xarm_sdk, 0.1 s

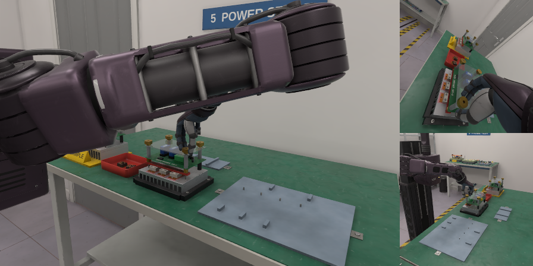R 444 -90 127, 0 0 -100, 42 91 0, 26, tips 13 20 105, 20 58 105, 6 58 105, -8 34 55, -18 33 50. Base. Camera -59 -476 324, 80 55 -24, 57 -82 2
arm.set_servo_cartesian([444.2, -89.6, 126.9, -179.8, 0.0, 155.1])
arm.set_gripper_position(271)
arm.move_thumb(12.8, 19.7, 104.6)
arm.move_index(19.6, 58.1, 105.2)
arm.move_middle(5.5, 57.8, 105.1)
arm.move_ring(-8.3, 34.0, 55.2)
arm.move_little(-18.0, 32.6, 49.7)
base.move(0.0, 0.0, 0.0)

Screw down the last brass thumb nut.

arm.set_servo_cartesian([443.7, -89.3, 126.6, -179.8, 0.0, 183.3])
arm.set_gripper_position(175)
arm.move_thumb(12.8, 25.2, 104.6)
arm.move_index(19.6, 54.1, 105.2)
arm.move_middle(5.5, 52.8, 105.1)
arm.move_ring(-8.4, 34.1, 54.9)
arm.move_little(-17.7, 32.6, 49.5)
base.move(-0.1, 0.1, 0.0)
